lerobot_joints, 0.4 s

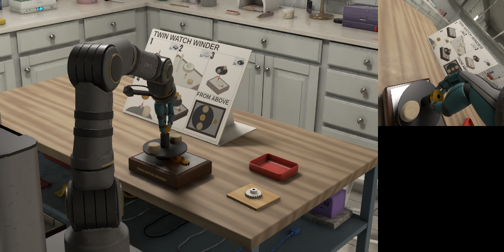R joints -52 6 -29 107 10 32 -11, 469 210 128, -1 -1 -100, 88 48 -1, 23, tips 13 22 104, 20 57 105, 5 58 105. Torso joints 475. Base. Camera -614 -857 732, 69 62 -37, 67 -74 0
{"j1.pos": -52.2, "j2.pos": 5.6, "j3.pos": -28.8, "j4.pos": 107.3, "j5.pos": 9.6, "j6.pos": 31.8, "j7.pos": -11.3, "grip.pos": 28, "thumb_x.pos": 13.0, "thumb_y.pos": 22.2, "thumb_z.pos": 104.1, "index_x.pos": 20.3, "index_y.pos": 57.3, "index_z.pos": 105.4, "middle_x.pos": 4.9, "middle_y.pos": 57.6, "middle_z.pos": 105.5, "t1.pos": 475.0, "forward.pos": 0.0, "left.pos": 0.0, "turn_left.pos": 0.0}

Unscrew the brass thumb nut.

{"j1.pos": -31.0, "j2.pos": 18.7, "j3.pos": -20.1, "j4.pos": 90.9, "j5.pos": 45.3, "j6.pos": 62.9, "j7.pos": -84.8, "grip.pos": 10, "thumb_x.pos": 14.0, "thumb_y.pos": 39.8, "thumb_z.pos": 98.3, "index_x.pos": 18.3, "index_y.pos": 47.5, "index_z.pos": 102.4, "middle_x.pos": 4.8, "middle_y.pos": 47.8, "middle_z.pos": 101.3, "t1.pos": 474.9, "forward.pos": 0.1, "left.pos": 0.0, "turn_left.pos": 0.0}
